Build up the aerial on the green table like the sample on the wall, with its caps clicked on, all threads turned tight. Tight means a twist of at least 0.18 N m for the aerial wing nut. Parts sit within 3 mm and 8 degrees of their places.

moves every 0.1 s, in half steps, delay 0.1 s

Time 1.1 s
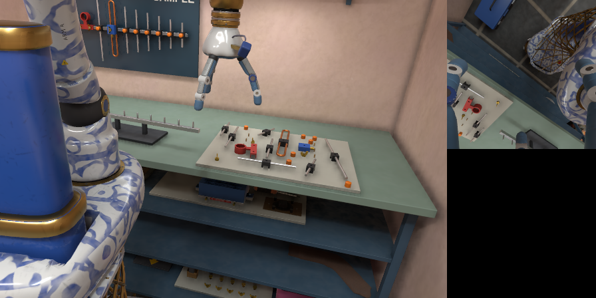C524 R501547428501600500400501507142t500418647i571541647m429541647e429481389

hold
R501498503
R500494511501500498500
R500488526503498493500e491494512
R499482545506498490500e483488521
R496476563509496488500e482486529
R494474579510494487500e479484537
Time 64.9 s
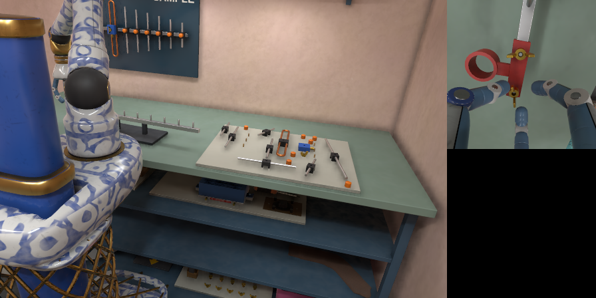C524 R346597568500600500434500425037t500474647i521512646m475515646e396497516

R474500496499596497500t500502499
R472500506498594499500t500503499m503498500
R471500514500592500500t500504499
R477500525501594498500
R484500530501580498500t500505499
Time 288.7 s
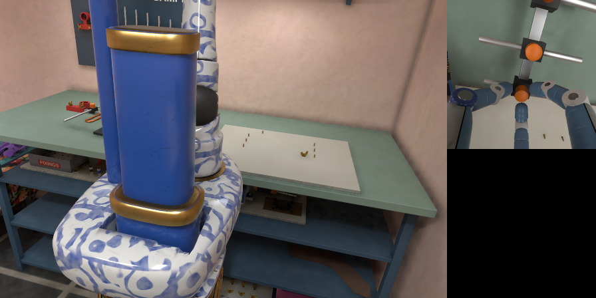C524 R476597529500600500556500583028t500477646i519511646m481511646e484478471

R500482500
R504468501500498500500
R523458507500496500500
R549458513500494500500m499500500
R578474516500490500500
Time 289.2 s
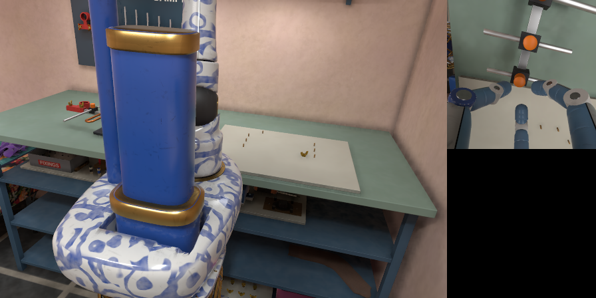C524 R478591530500600500555500584031t500477646i520511647m480512646e484477467

R600496514500486500500
R621512503500484500500
R636520489500482500500
R641524481501480498500
R641528476501480498500
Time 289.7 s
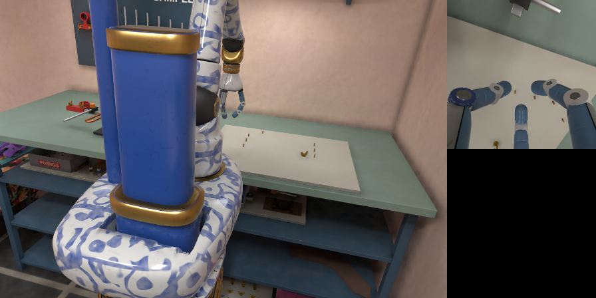C524 R511590531499600500541500591031t500477646i520511647m479512646e493478469

R642528473501482498500
R641528470501482498500
R641530470501480498500
R639530469501480498500
R633528469501482498500
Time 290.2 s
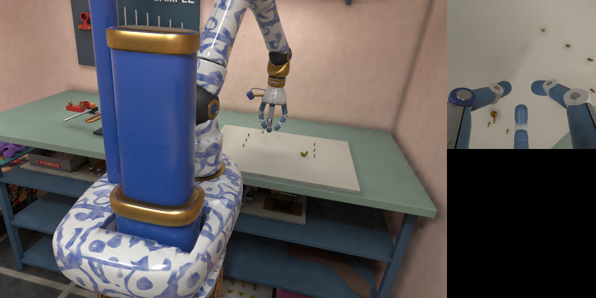C524 R550598523500600500524500597031t500477646i520511647m479512646e509483474

R626528470501484498500
R605524475501486498500
R583518481501488498500
R555512487501492498500
R533508494501496498500
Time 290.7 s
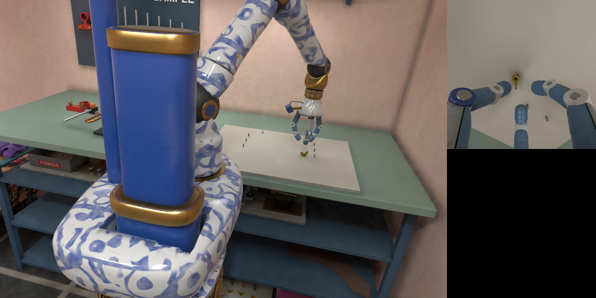C524 R579604516499600500510501599031t500477646i520511647m479512646e527493476

R516504498501498498500
hold
hold
hold
hold
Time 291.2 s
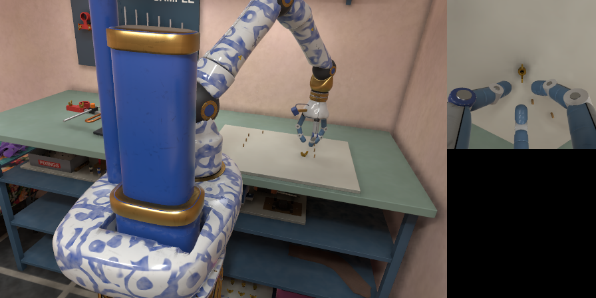C524 R582605515500600500509500600031t500477646i520511647m479512646e530495476

R500510500500502500500t500501501i497499500m502499500
R500524500t500504501i495497500m504498500
R500534500500502500500m504498500
R498536499t500506500i495497500m504498500
R498530499t500506500i495497500m504498500
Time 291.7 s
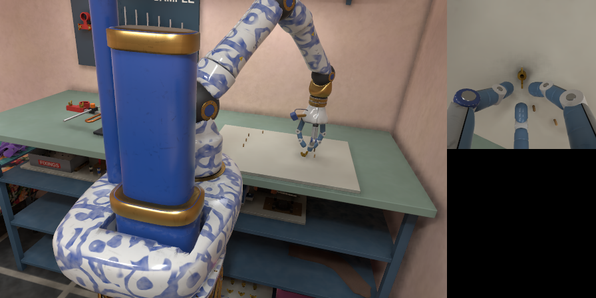C524 R582611515500600500510500599023t500480647i516509647m482510646e532497477

R500520500t500506500i495497500m504498500
R500512500t500506500i495497500m504498500
Rt500506500i495497500m504498500
Rt500506500i495497500m504498500
Rt500506500i495497500m504498500
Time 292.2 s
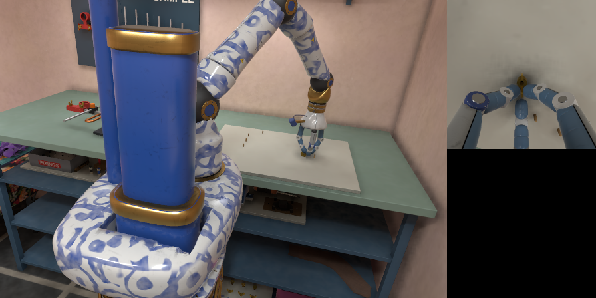C524 R582615515500600500510500599008t500489647i509505647m488507647e533499478

Rt500501499i499499499m504497500
Rm505497500
Rm505497500
Rm505497499
Rt500505498i493496497m504498497
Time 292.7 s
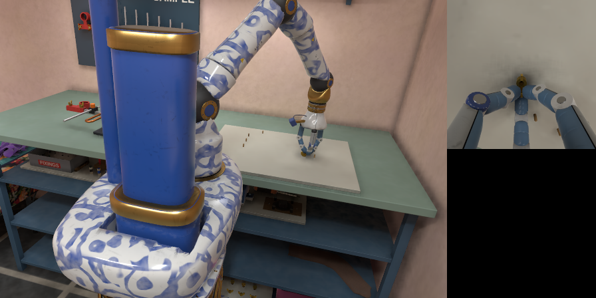C524 R582615515500600500510500599003t500490647i509505647m493504647e533499478

Rt500509496i488494494m508496494
hold
Ri490494494m507496495
R500496500
R500482500i491493494
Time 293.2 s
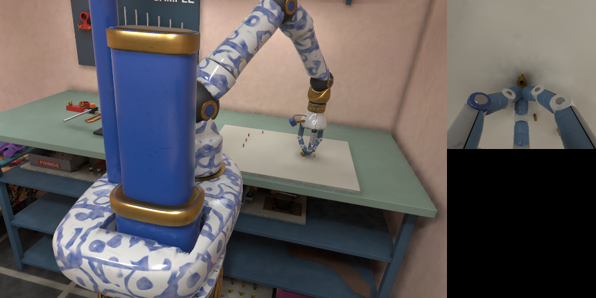C524 R582615515500600500510500599000t500492646i507505647m495503646e533499478

R499462502
R492428503500496500500
R479400504500490500500
R446392511500476500500t500508496i490492493
R413402517499462502500t500509495i489491492m508495495
